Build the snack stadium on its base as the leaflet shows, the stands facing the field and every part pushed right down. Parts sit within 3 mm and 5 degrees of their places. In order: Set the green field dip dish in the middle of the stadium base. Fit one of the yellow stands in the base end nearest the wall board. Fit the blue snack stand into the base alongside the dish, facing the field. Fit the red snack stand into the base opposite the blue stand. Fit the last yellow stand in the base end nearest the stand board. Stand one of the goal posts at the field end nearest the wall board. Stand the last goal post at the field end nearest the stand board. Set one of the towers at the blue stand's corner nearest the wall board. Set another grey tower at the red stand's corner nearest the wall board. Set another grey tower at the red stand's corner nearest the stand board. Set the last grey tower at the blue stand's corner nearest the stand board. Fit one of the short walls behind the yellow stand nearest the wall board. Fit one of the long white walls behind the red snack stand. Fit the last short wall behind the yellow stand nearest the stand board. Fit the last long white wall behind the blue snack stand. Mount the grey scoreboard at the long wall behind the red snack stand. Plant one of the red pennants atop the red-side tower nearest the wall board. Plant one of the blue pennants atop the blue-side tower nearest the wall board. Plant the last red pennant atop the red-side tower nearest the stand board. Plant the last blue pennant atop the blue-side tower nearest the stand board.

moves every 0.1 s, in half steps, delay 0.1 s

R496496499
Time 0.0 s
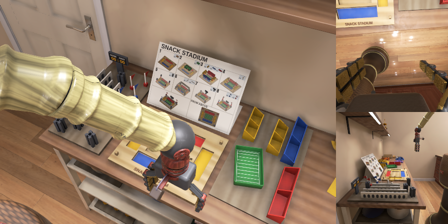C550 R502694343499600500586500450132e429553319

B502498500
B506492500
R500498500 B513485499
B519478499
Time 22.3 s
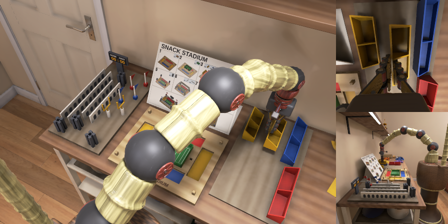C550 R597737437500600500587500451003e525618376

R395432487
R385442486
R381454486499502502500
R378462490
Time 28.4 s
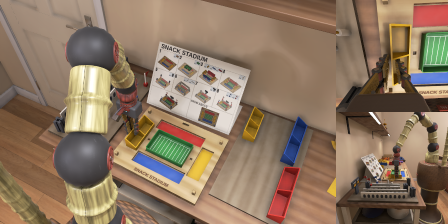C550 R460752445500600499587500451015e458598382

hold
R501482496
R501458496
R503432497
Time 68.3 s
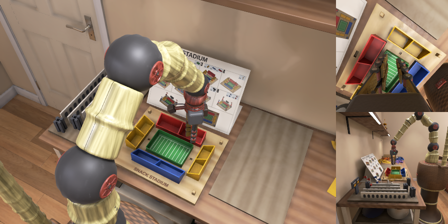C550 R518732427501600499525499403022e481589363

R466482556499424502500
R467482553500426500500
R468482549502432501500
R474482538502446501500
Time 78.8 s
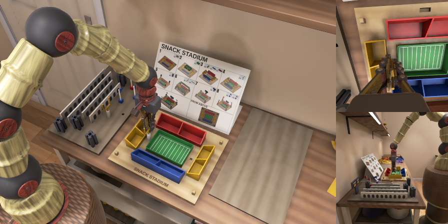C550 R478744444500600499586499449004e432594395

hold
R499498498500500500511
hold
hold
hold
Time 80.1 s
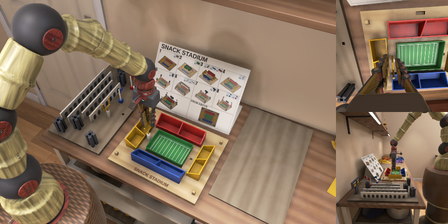C550 R478731444501600500586499449017e427587389

R493438504500500500505
R479454513
R466466523499498502500
R443478537
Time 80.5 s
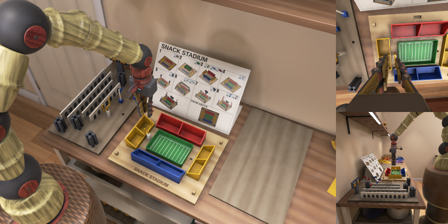C550 R475721446501600500586499449018e422584385

R427488549500498500500
R412496557500498500500
R404502560502496501500
R403508562
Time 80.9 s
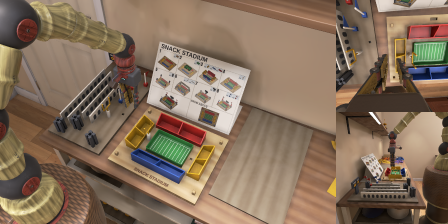C550 R456720459501600499587498451022e415583389

R403512562501498502500
R411514558501498502500
R422516551501498502500
R438516538501498502500
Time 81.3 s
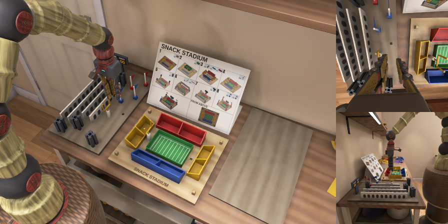C550 R439723471502600499588498453022e410585395

R456512526
R475510513
R490506505
R498502499
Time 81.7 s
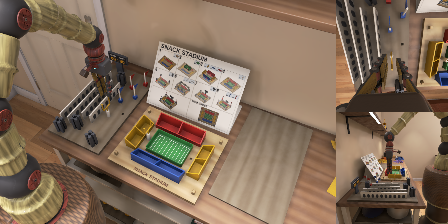C550 R430726477501600499588499453022e408587401

hold
hold
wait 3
R503496497
hold
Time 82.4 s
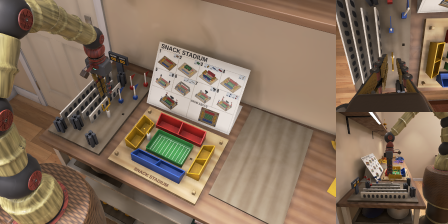C550 R430727477501600499588499453022e408588401

hold
R501498496500498500500
hold
hold
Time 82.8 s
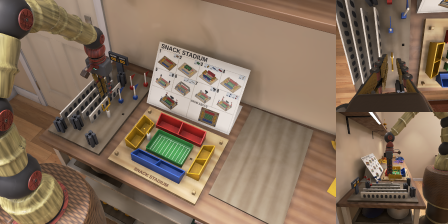C550 R431727477501600499589499454022e408588401

R501502498
R501512496
R501536496
R501558498
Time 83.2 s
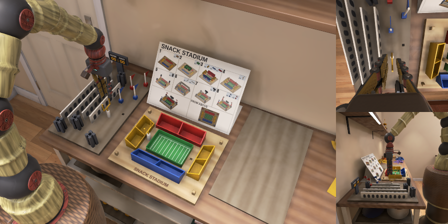C550 R431729477501600499589499454022e408589404

R501568498
R501562498
R501542496
R501520496
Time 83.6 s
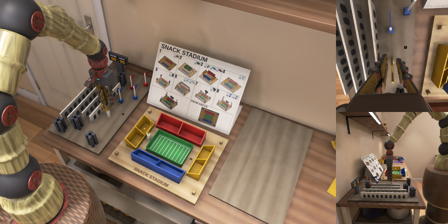C550 R431742477500600499589499454022e410595410

R501504496
hold
hold
R501498498500500500478
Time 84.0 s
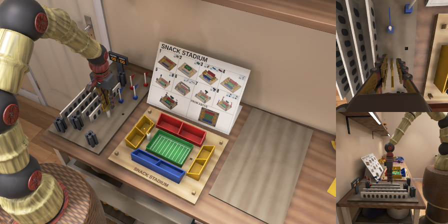C550 R431745477501600499589499454022e411596411

hold
hold
hold
hold
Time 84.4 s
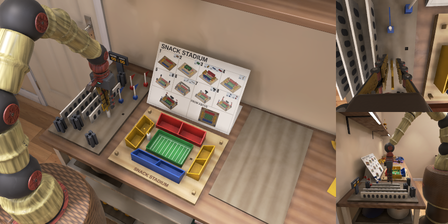C550 R431745477501600499589499454014e411596411

hold
hold
hold
hold
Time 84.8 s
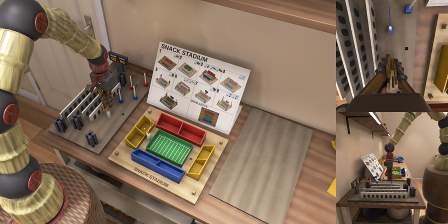C550 R431745477500600499589499454005e411596411

hold
R501484496
R501472496
R504460495
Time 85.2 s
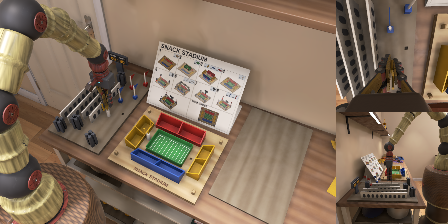C550 R431743477500600500589499454004e410595410

R507452492
R519444485
R537438476
R557436463
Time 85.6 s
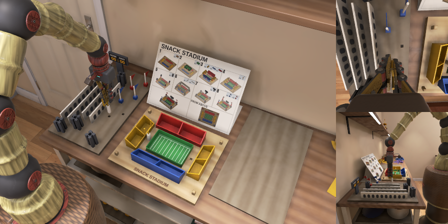C550 R435732474501600500589499454004e410589402

R575434452500502500500
R588434443
R597436438
R602444435498502499500
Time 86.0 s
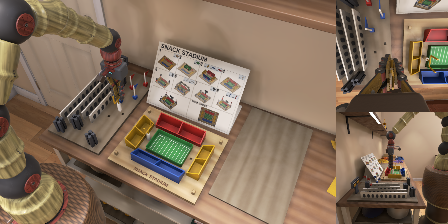C550 R450720465500600501588500453004e413584393

R601450437
R601462437
R603474436499502498500
R603490436
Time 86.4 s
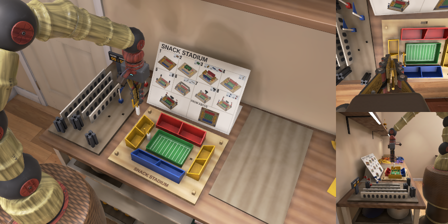C550 R474710449499600501588501452004e419581382

R602502435499502498500
R602518435
R602530435497502497500
R601540437
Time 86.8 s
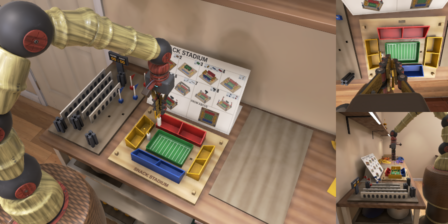C550 R496713435499600500587501451004e429584381

R598548438499502498500
R591554442
R581558447
R563558459
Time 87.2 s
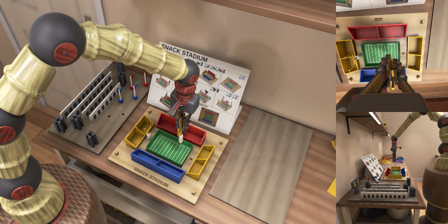C550 R516725423499600500587501450004e444591381

R544556472499502498500
R524550484
R509546492
R501534496
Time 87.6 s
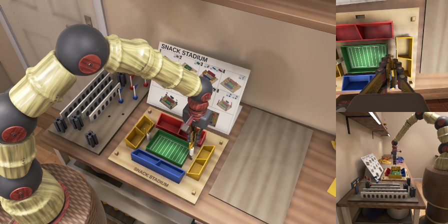C550 R522735418499600499586500449004e451596382

R498520499
R498506499
hold
hold
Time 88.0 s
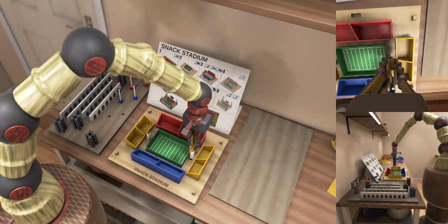C550 R523740418500600499586500449004e453599383

hold
hold
hold
R493496502
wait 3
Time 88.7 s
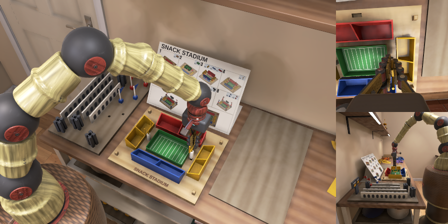C550 R522740419500600499586500449004e453599383

hold
R498498499
R498502499
R498504499
R498506499
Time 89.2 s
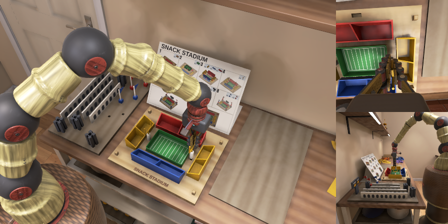C550 R522741419500600499586500449004e454599383

R496506499
R496506499
R496506499
R498506499
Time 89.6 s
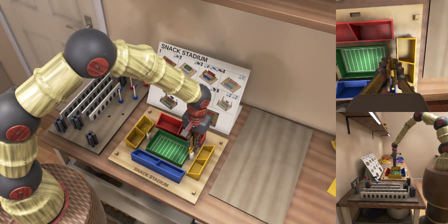C550 R522743419500600499586500449004e455600384

R498508499
R498506499
R498506499
R498506499
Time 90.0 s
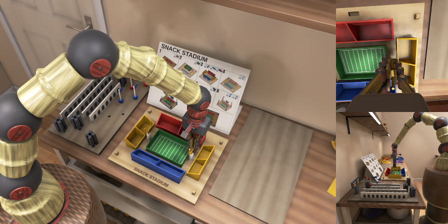C550 R522744419500600499586500449004e455601384

R498508499
R498498499500500500500
hold
hold
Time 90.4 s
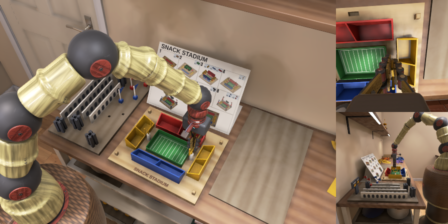C550 R522744419499600499586500449004e456602385

hold
hold
R496498499501500498500
R496498499501500498511
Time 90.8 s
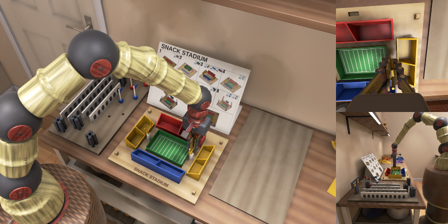C550 R522744419499600499586500449004e456601384

hold
hold
hold
hold
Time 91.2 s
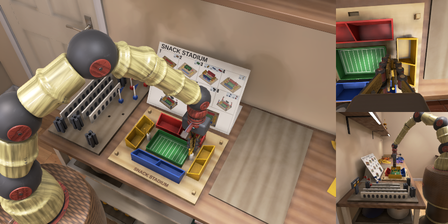C550 R522745419500600499586500449006e455601384

hold
hold
hold
hold
R499484498
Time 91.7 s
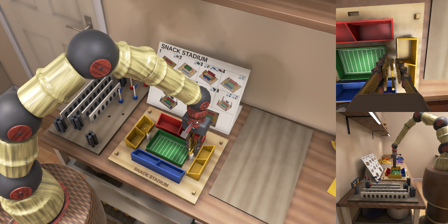C550 R522745419500600499586500449017e455601384

R498468499
R498452499
R496444499
R494440498
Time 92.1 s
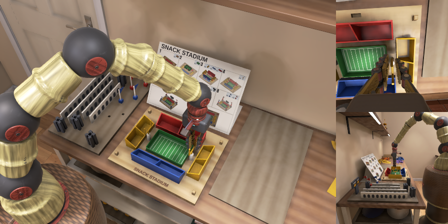C550 R522738419500600499586500449017e452597382

R492442500502502501531
R480450502
R465458504500504500500
R441468507498508499500
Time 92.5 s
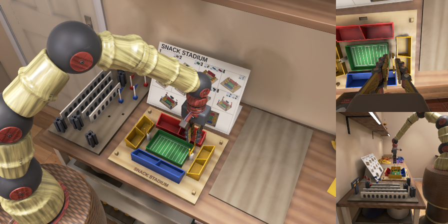C550 R521728419500600500586500449017e447593380

R419476513500512500500
R400486513500514500500
R389492514499516502500
R384498517499518502500
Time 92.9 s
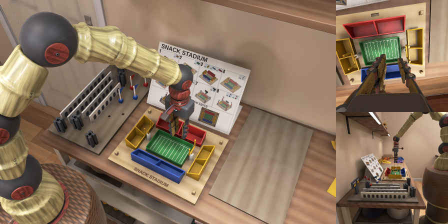C550 R502723422501600500580499441040e432585378

R384504517501518502500
R382510516501518502500
R382512516501518502500
R382514516501516502500
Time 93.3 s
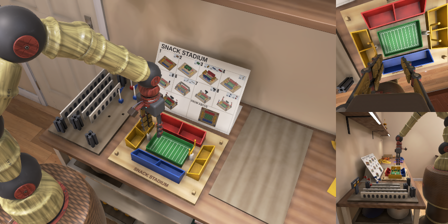C550 R477724426501600500571499430048e419581376

R383516514501516502500
R383516514501518502500
R384518517501518502500
R384518517501516502500
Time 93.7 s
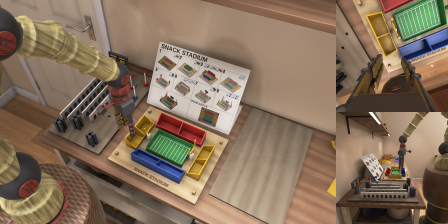C550 R455728430501600500563499422048e411580375

R385518515501516504500
R391514515501516504500
R400514513501516502500
R417512510501512502500
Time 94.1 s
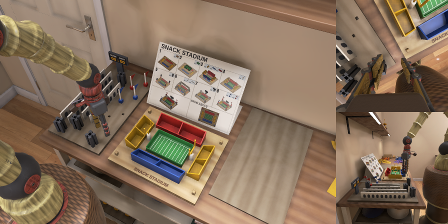C550 R428732434502600499552498415048e402580376

R439508507503510505500
R463506503
R481504500501502502500
R492502500
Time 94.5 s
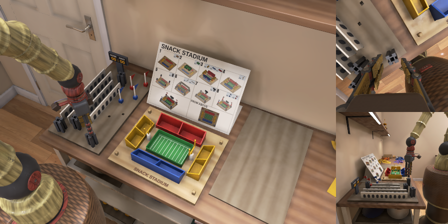C550 R416735436501600500547499412048e400580377

hold
hold
hold
hold
